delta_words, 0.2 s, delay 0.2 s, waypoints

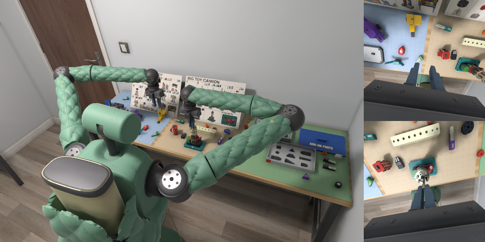R -32 877 1060, 0 100 0, 90 0 -44, 5. L -243 846 1244, 0 100 0, 86 0 -50, 27. Camera 1058, -6 62 78, 99 10 0

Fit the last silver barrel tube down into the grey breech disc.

R down 11 tipaway 0 close 5 L right 0 tipaway 0
